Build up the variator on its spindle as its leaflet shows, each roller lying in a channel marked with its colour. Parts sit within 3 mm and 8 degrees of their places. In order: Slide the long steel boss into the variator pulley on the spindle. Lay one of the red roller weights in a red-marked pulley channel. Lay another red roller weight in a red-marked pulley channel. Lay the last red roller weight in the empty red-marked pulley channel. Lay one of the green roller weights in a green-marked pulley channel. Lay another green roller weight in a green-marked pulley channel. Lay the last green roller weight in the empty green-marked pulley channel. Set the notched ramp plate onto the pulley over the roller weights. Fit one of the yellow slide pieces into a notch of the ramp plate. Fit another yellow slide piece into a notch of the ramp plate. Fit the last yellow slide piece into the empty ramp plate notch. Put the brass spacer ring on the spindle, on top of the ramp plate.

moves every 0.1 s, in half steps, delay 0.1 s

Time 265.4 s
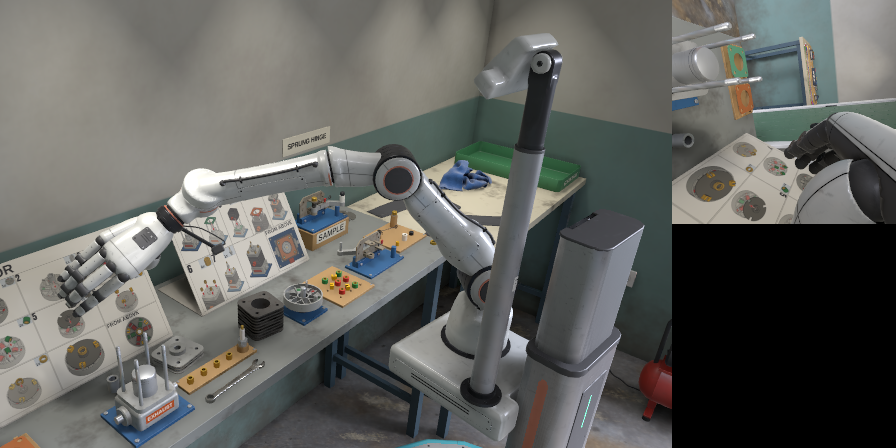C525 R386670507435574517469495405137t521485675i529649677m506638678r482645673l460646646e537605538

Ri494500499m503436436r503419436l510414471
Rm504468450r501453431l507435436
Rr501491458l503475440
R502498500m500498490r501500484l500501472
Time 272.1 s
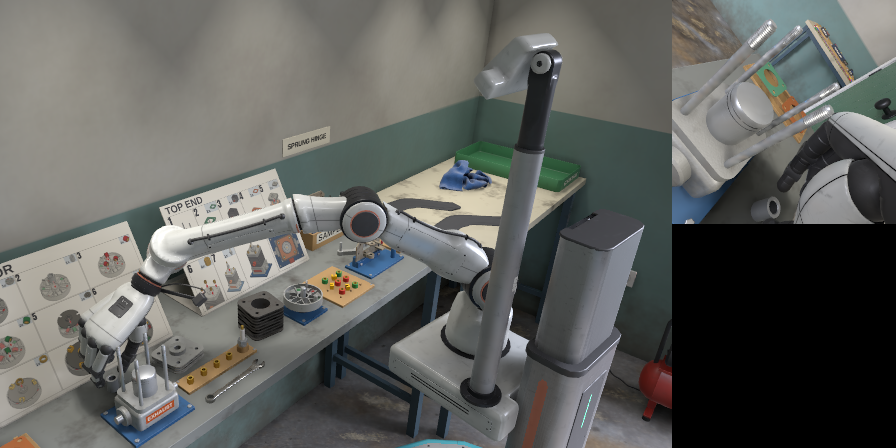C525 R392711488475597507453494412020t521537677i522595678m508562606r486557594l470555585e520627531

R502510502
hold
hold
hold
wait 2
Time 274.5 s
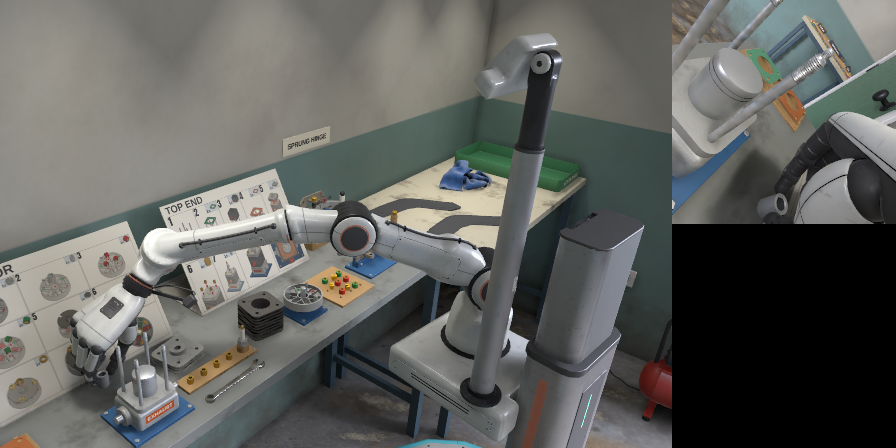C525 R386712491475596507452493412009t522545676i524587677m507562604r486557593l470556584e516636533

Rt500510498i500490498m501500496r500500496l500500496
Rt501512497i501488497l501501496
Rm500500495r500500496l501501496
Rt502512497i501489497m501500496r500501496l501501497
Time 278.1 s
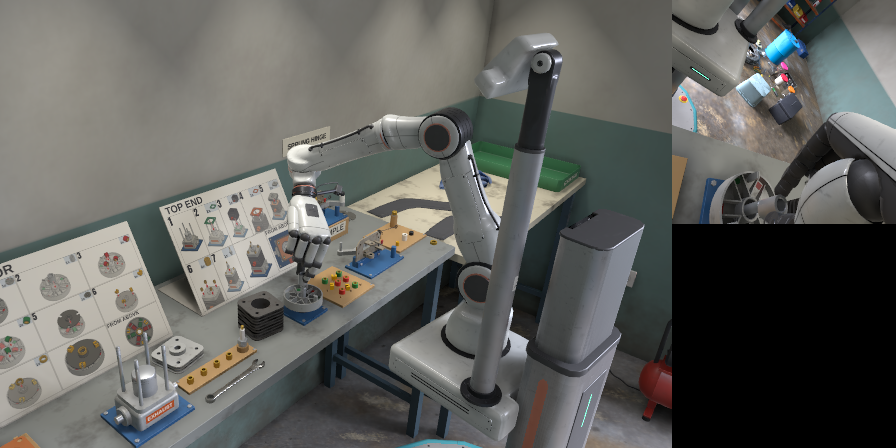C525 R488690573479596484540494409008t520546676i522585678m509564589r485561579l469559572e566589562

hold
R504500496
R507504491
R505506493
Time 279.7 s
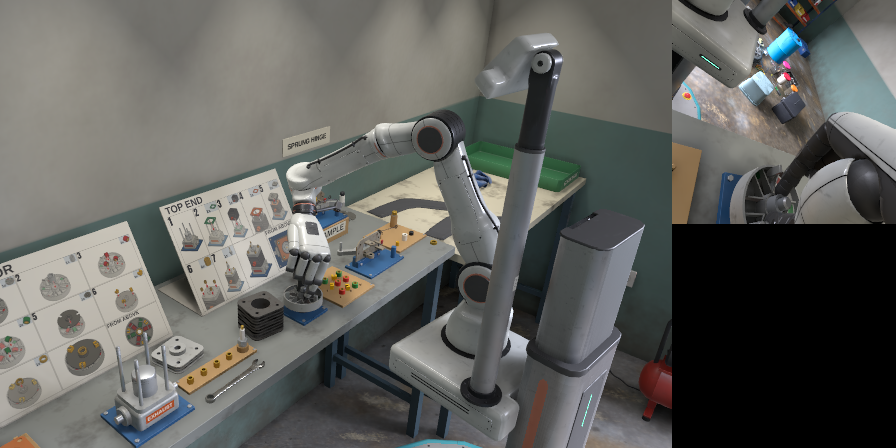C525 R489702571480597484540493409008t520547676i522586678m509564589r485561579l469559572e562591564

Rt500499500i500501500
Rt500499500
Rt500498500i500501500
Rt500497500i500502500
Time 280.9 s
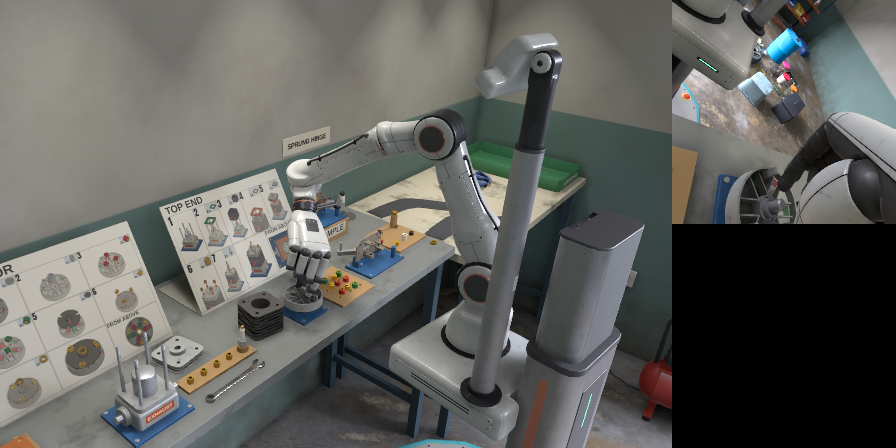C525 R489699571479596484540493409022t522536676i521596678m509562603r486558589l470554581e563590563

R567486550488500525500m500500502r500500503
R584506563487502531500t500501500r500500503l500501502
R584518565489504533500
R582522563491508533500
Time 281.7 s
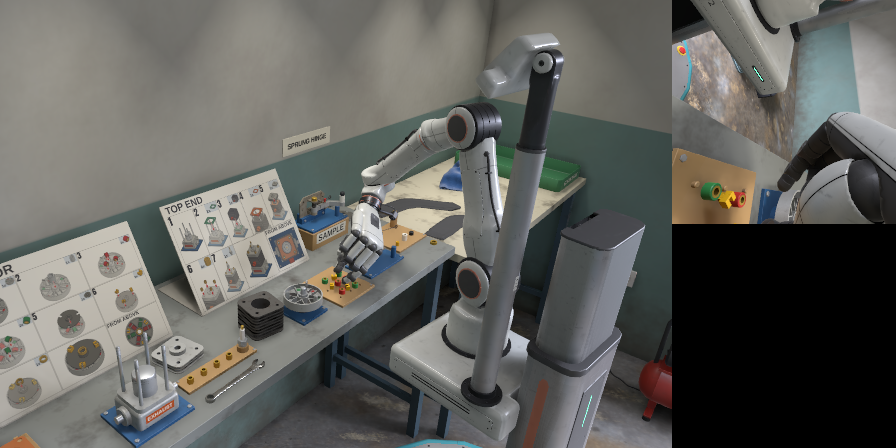C525 R515701592440576476535498406021t522537677i521596678m509561605r486557594l469555585e582586568

hold
hold
R500500498
R500500500500500500500t500503500i500497500
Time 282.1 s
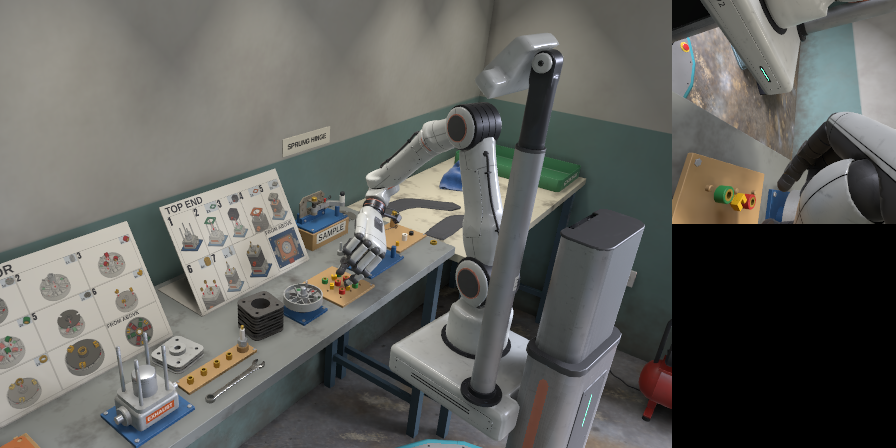C525 R516703593440576477534499406021t522537677i521596678m509561605r486557594l469555585e582586569

Rt500505500i500495500
Rt500505500i500495500
Rt500505500i501494500
Rt500503499i501497499m499500500r500500499
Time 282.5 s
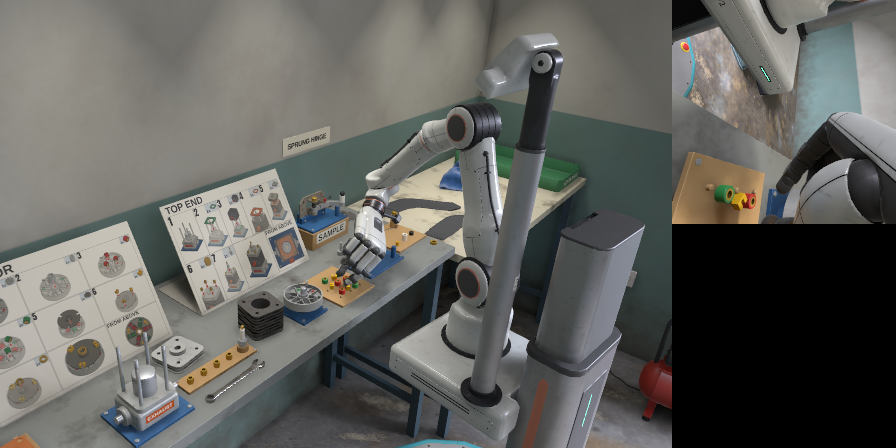C525 R516703593440576477534499406013t522542677i522591678m509562605r486557594l469555585e582586569

Rt500507498i501493498m499500497r500501497l501501498
Rt500501500i500498500m499500500r500501500l501500500
Rt500503499i500496499m500500499r500500499l501500499
Rt500507498i501493498m500500496r500500496l500500496
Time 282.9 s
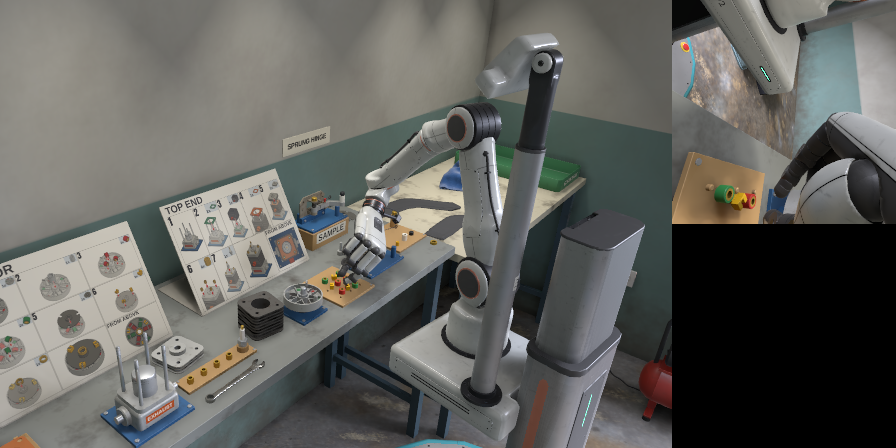C525 R516703593440576477534499406006t522546676i523586678m508561604r486557593l470556584e582586569

Rt500498501i500502501m500500501r500500501l500500501
hold
Rt499495502r500500503l500500503
hold
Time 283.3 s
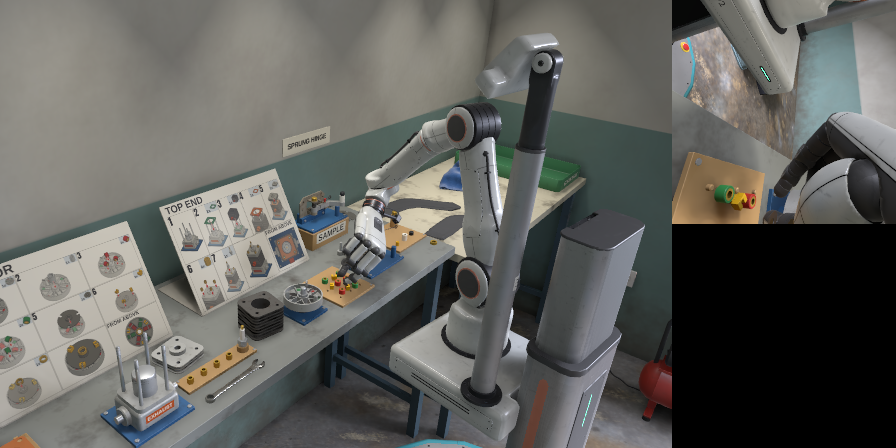C525 R516703593440576477534499406008t522545677i523587678m508561605r486557594l470556584e582586569

R502500498
R500502498
hold
hold
R502498500
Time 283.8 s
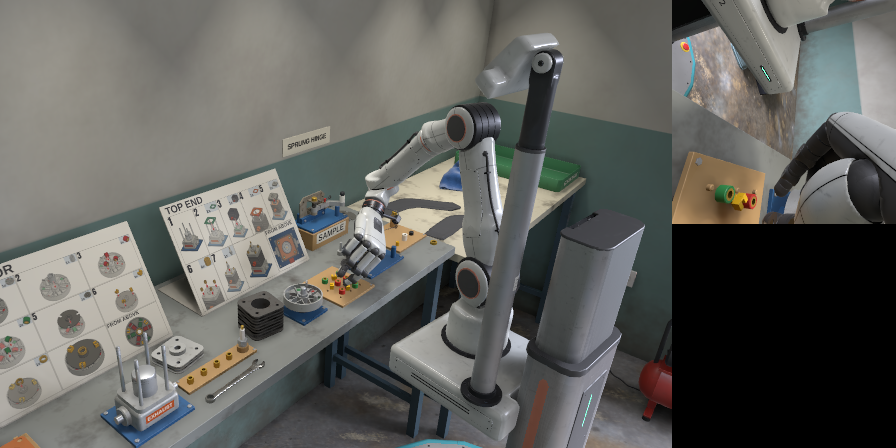C525 R516703593440576477534499406008t521545677i523588678m508561605r486557594l469556585e582586569

hold
R502508500
R502524500
R502534500500498500500
R500532500
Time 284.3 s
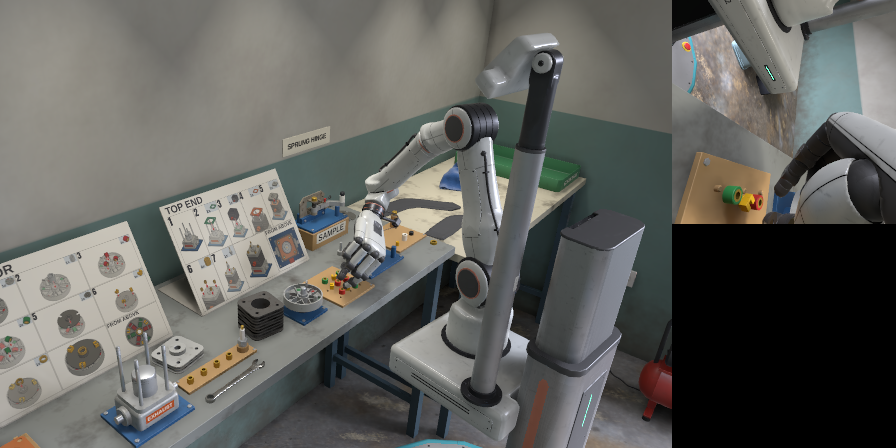C525 R516708593440576476535499406008t521545677i523588678m508561605r486557594l469556585e580587572

R500526500
R502520500
R502512500
R502504500
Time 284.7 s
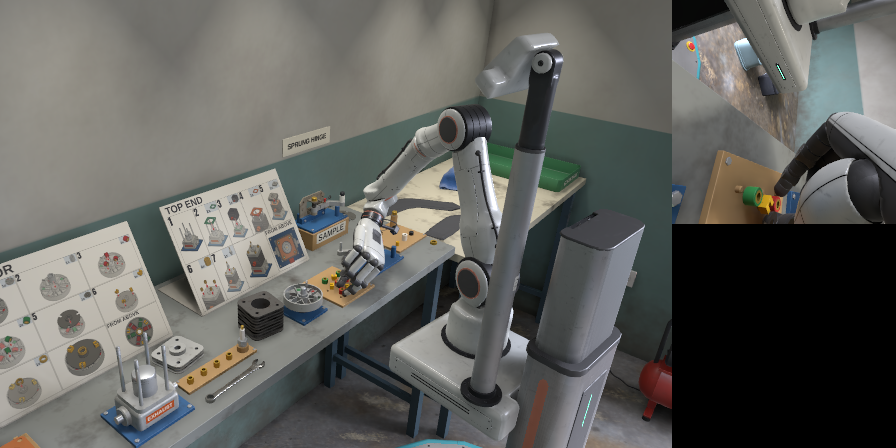C525 R516712593440576476535499406008t521545677i523588678m508561605r486557594l469556585e578589575

Rm499500501
hold
hold
R502500498m499501500
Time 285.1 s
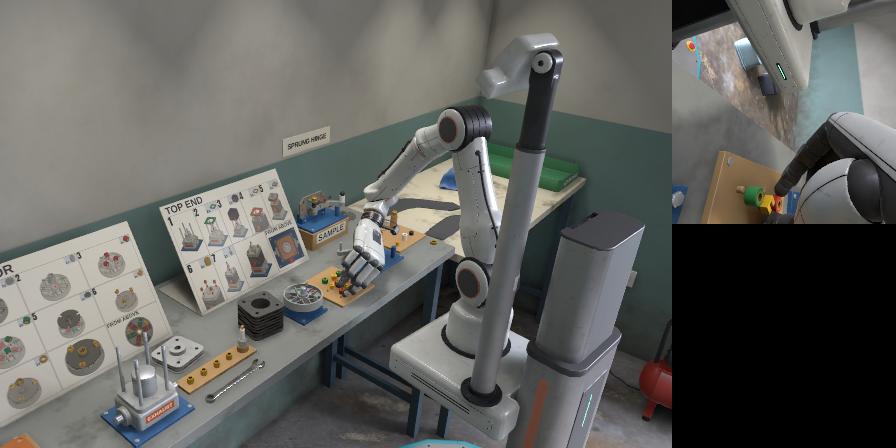C525 R516712593440576476535499406009t521545677i523588678m507561606r486557594l469556585e578589575

R500498498502502498500
Ri499501500
R502498498502500500500m499500500
hold
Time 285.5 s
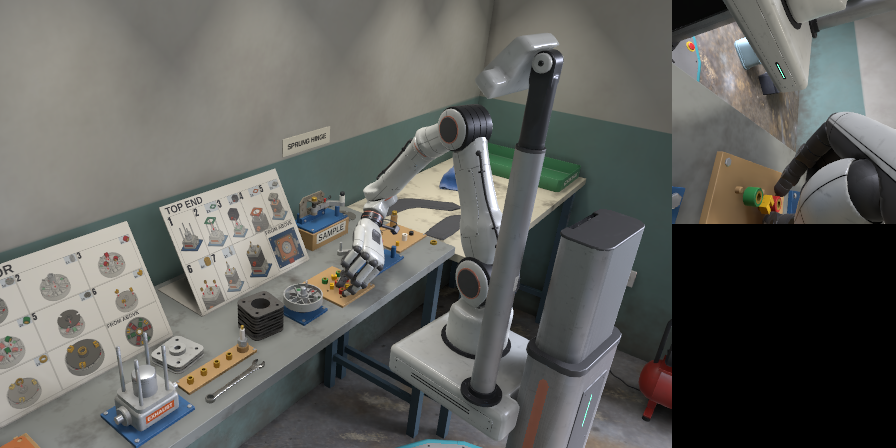C525 R516712593440577477534499406009t521545677i523588678m507562605r486557594l469556585e579588574

Ri500501500m499500500
R500500500i502500500m499500500
Ri502500500m498500500
R500504500500500502500i502500500
hold
R502504502500500500500m498499500
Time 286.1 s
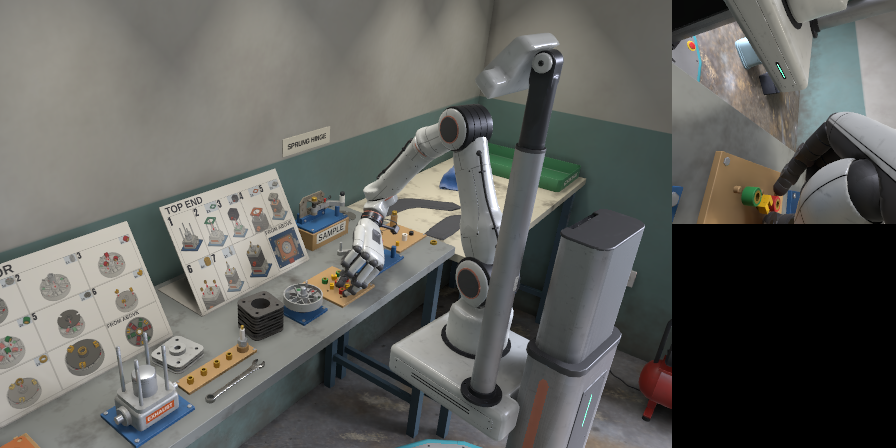C525 R516712593440576477535499406009t521545677i525588678m505562606r486557594l469556585e579588574

hold
Rm498499499
R502500500m498500499
R502470502m497500499
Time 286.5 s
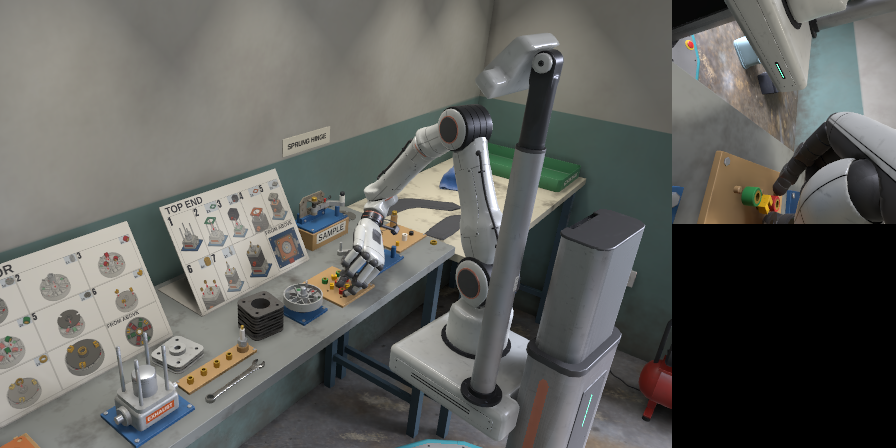C525 R516712593440576477534499406009t521545677i526588678m504562606r486557594l469556585e579588574

R502440502502498500500
R502450500i502502500
R502482498i502503500
R500498500500500500500i502503500
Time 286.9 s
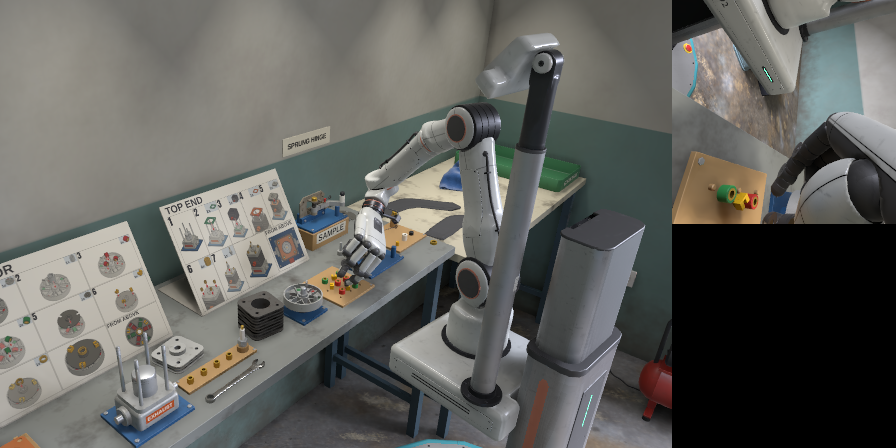C525 R516703593440577477535500406008t521545677i529585678m502563606r486557594l469556585e582586569

hold
Rm496498499
Ri498502501m495499497
Ri496501501m496499496
Rm497499496
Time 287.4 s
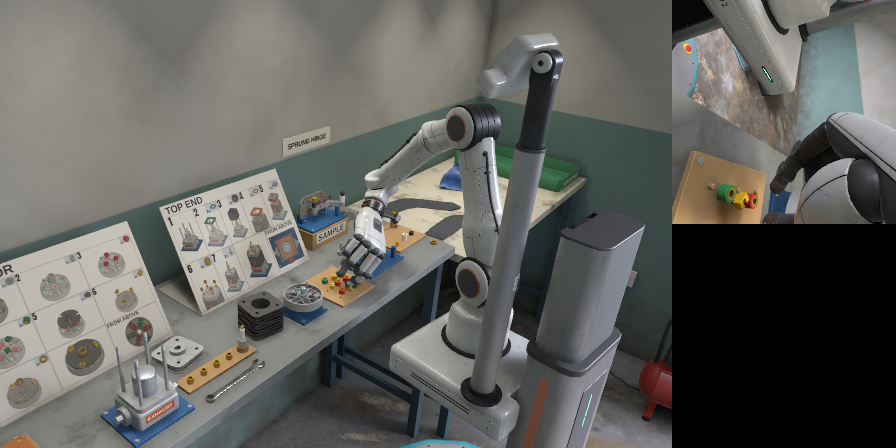C525 R516703593440577477535499406008t521545677i530587678m500561605r486557593l469556585e582586569

Ri496501500m498499496
hold
Ri496502500m499499496
hold
Ri496502500m500499496
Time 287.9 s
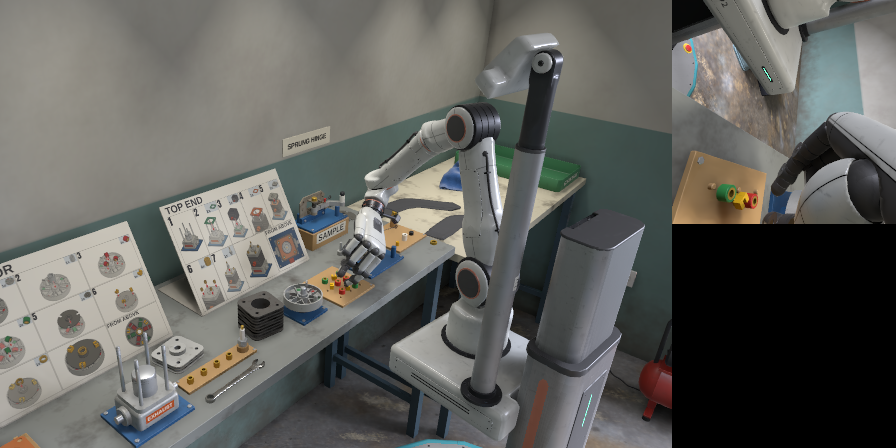C525 R516703593440577477535499406007t521545677i527586678m501559601r486557593l469556585e582586569

Rm500499496
hold
Rm500500496
Ri498500500m501500496
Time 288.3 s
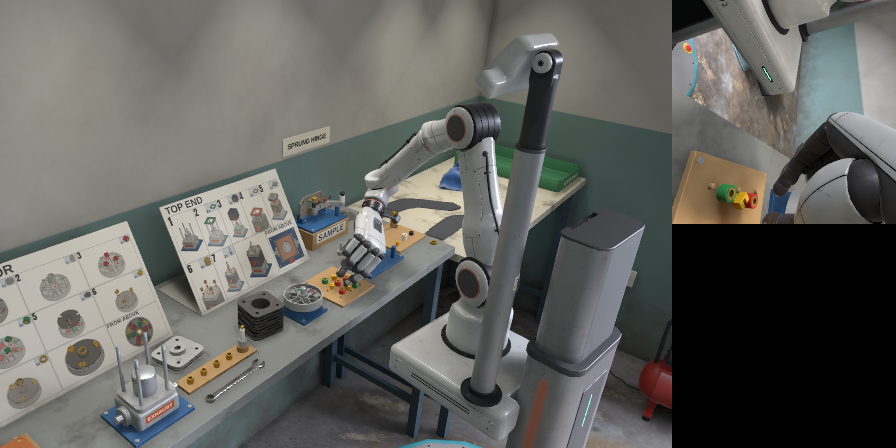C525 R516703593440577477535499406007t521545677i525588678m502558597r486557593l469556585e582586569

R502502500
R502516500m501500497
R502530498m501500497
R502532498m501500498
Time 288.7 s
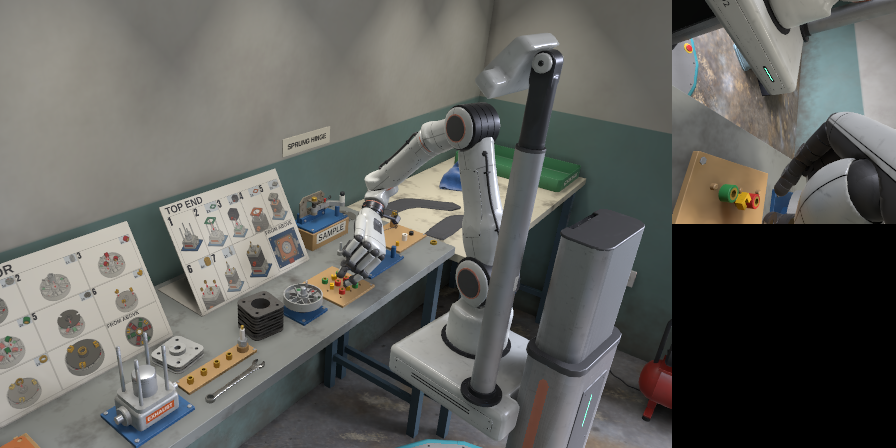C525 R516705593440577477535499406007t521545677i523588678m503557593r486557593l469556585e581586570

R502528500m501500499
R502522500m501500500
R502516500m501500500
R502508500m501500500
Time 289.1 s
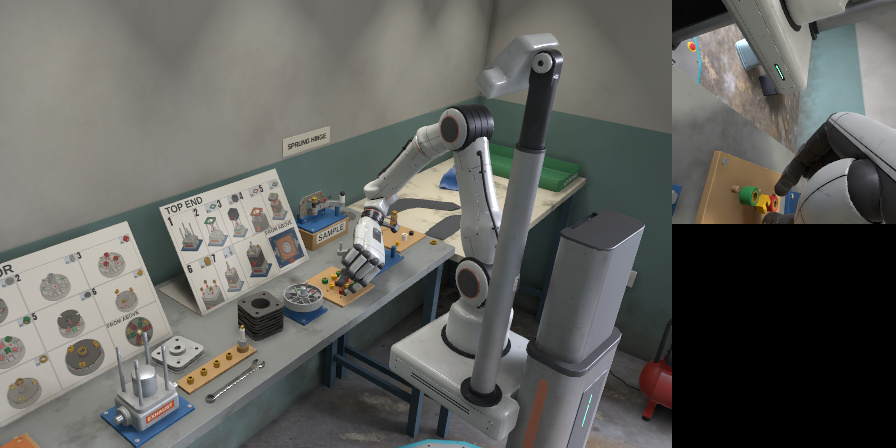C525 R516711593440577477535499406007t521545677i523588678m505557591r486557593l469556585e579588574

Rm501500500
Rm501500500
Rm501500500
Rm501500500
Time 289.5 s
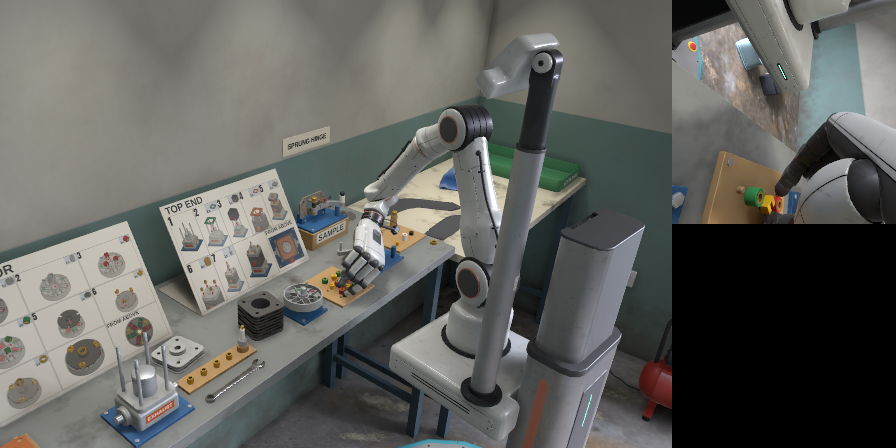C525 R516712593440577477535499406007t521545677i523588678m506557590r486557593l469556585e579588574

R500500498m501500500
hold
R500498498
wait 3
Rt500506500i499495500m501505515
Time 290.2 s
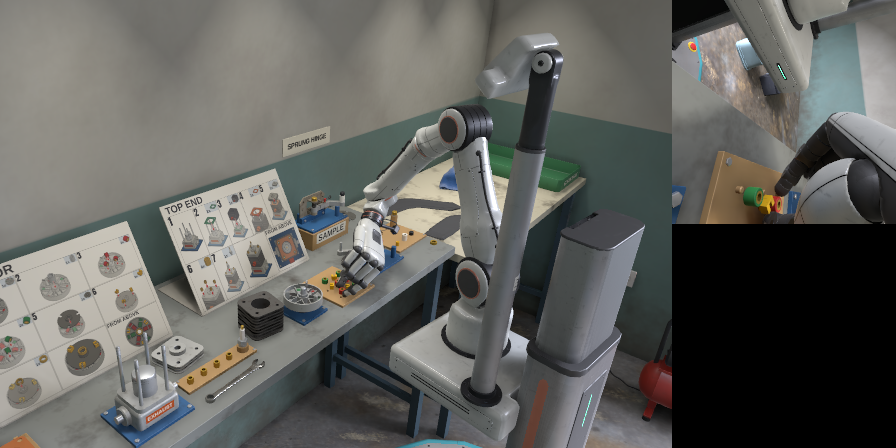C525 R516712593440577477535499406007t521545677i523588678m507557590r486557594l469556585e579588574

hold
Rt500506500i500494500
Rt501503499i501495499
Rt501506497i501492497m500500497r500500497l501500497
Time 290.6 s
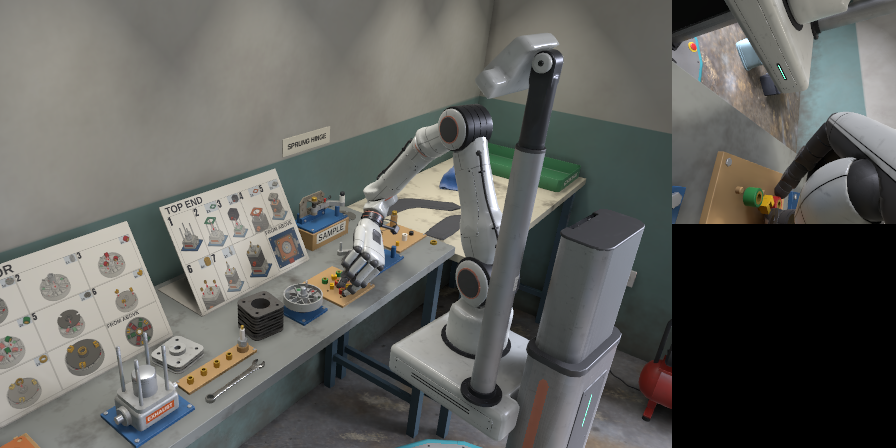C525 R516712593440577477535499406003t521549677i522586679m509562605r486557594l469556585e579588574

Rt501507498i501491497m500500495r500500496l501501496
R498488496t500509498r500500496
R493464491501500494500m500500495r500500496l501501496
R482448476505498484500m500500496r500500496
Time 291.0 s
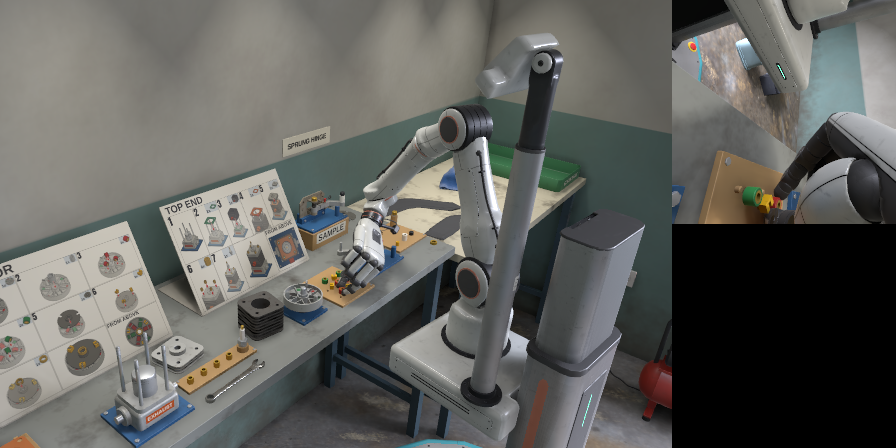C525 R516711593440577477535499406002t521549677i522583678m509562601r486557590l470556581e579588573

R464446457507494471500i501492498m500500496r500501496l501501497
R451454444511494463500m500500496r500501496l500501497
R446460439514496459500
R446464435517500460500m500500496r500501496l500501497
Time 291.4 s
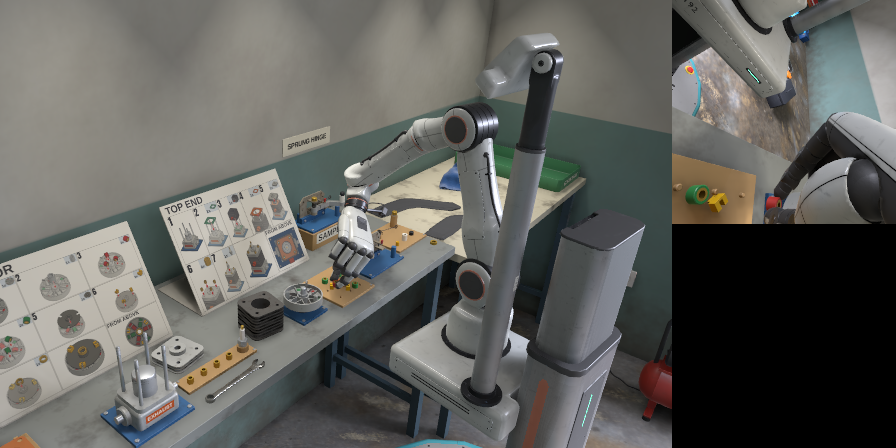C525 R510701585458588481538498407002t521550677i522584679m509563596r486558585l470558577e579585564

R448470434517502462500m500500496l500501497
R448474434519506464500
R450478436521510466500m500501497r499502498l500501498
R454490440522512472500
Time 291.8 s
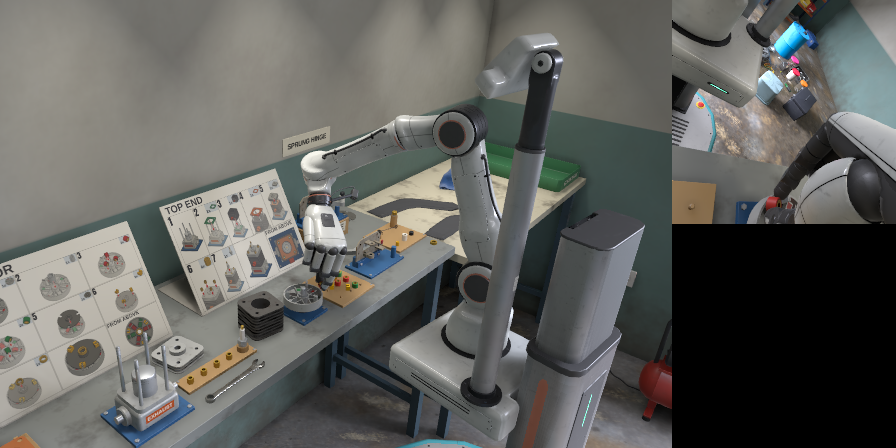C525 R499695572487599495536501407002t521550677i522584679m509563591r486559581l469559573e572586558

R463508449518512478500
R477524468513510487500
R491532487
R502528500
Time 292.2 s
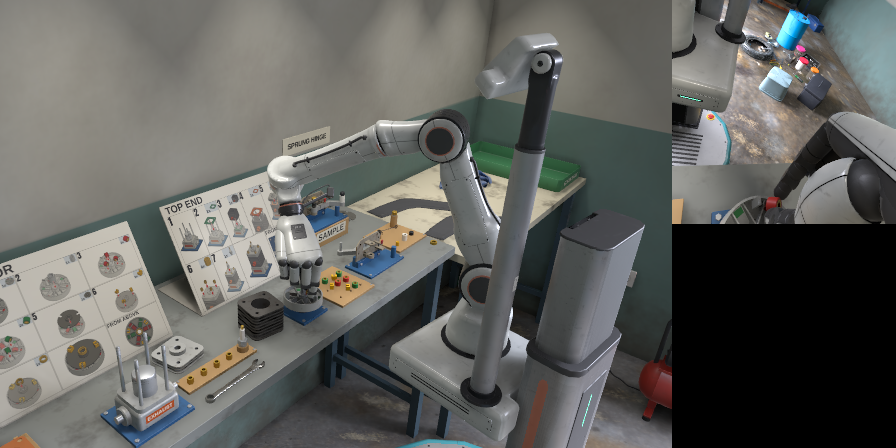C525 R492697562506599511530509405003t521550677i522584679m509564590r486560580l469560572e563588555

R504514504498500502500
R502502502t501507498i501493498r500501500
Rt501506498i501494498m500499501r500501501l501499501
Rm500499502r500500502l501499502
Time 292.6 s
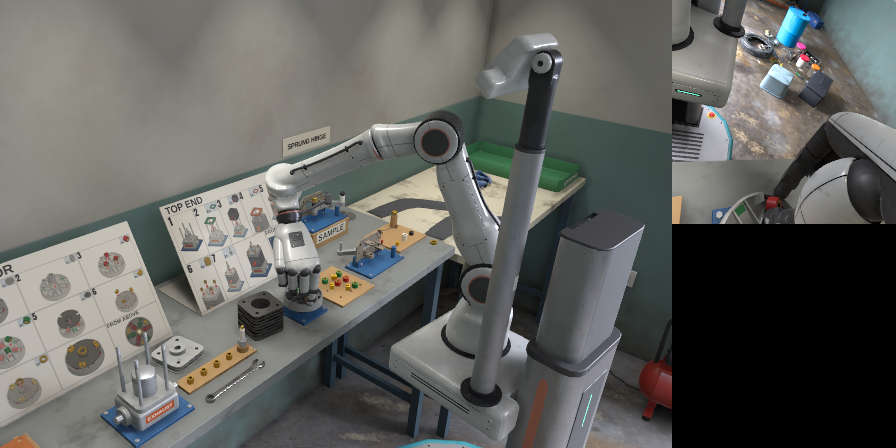C525 R491700562506599511529509405003t521550677i522584679m509564590r486560580l469560572e561589555

Rt500503499i500497499m500500501r500500501l500500501
Rt500501500i500499500m500501499r500500499l500501499
Rt500499500i500501500
Rt500498500i500501500
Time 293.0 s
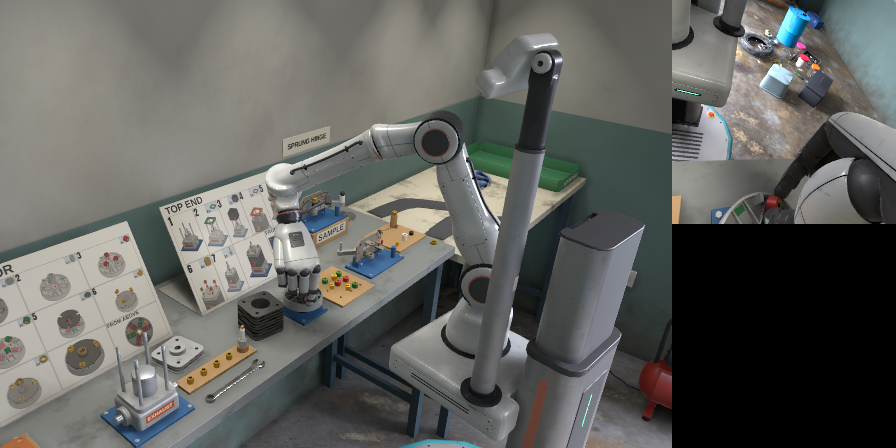C525 R491701562506599511529509405004t521550677i522585679m509564591r486560581l469560573e561589555

Rt500497500i500502500
Rt500496500
Rt500494500i499503499m500500503r500498503l500499502
Rt500493501i499502499m500496506r500496505l501497506
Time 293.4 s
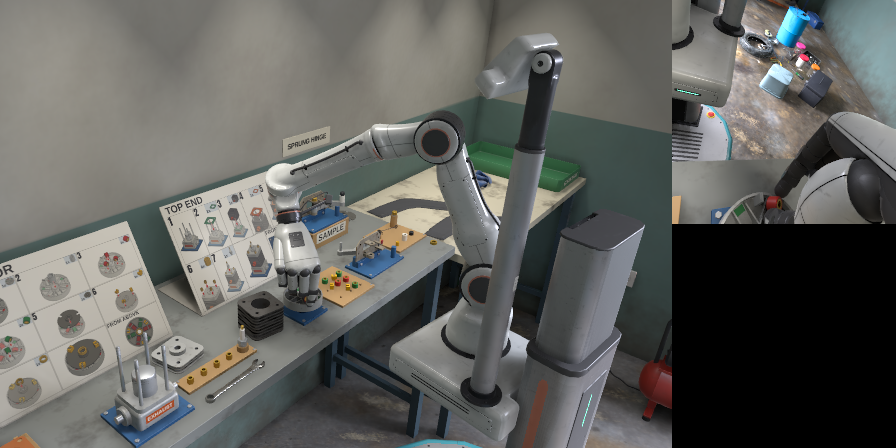C525 R491701562506599511529509405006t521549676i522587679m509564590r486560580l469560572e562589555

Rt500493501m500499506r500498508l502495506
R502498502t500492501m500499509r500499505l501499505
Rt500492502i500499500r500500503l500500505
Rt500492502m499500507r500500503l500500505
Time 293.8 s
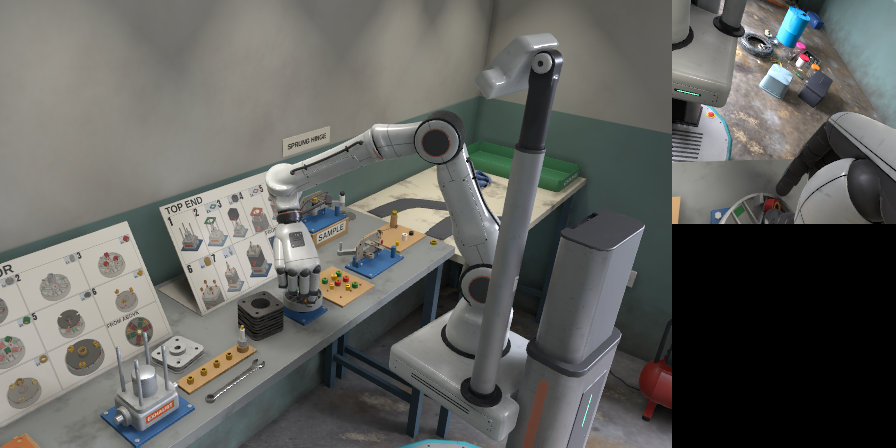C525 R491700562506599511529509405007t521548675i522589678m509562598r486557588l470556579e562589555

R500496502t500491502r500500503l501499504
R496488500498500500500m500500503r500500503
R491484495492504497500t499491502r500500503
R487488487479510490500t499492502m500500501
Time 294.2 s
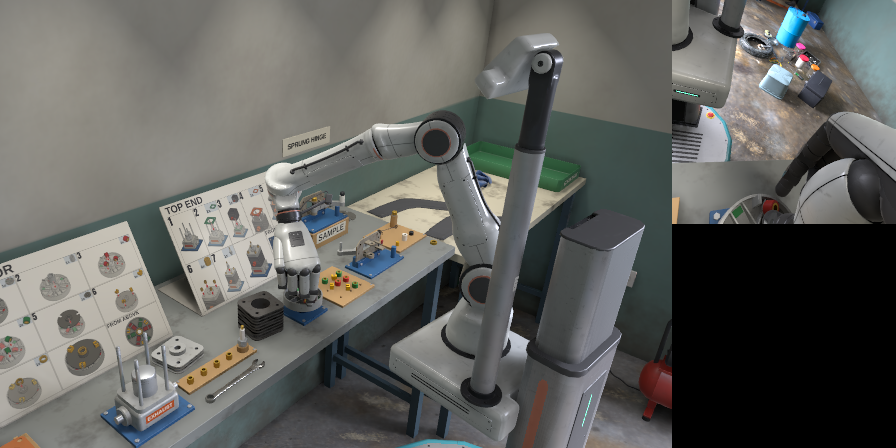C525 R491699561506599510529508405008t522546676i522588678m509562605r486557591l470555584e562589555

R484494481470514485500
R486498479469512485500t500503499
R492500483475510488500t500506499
Rm499500500
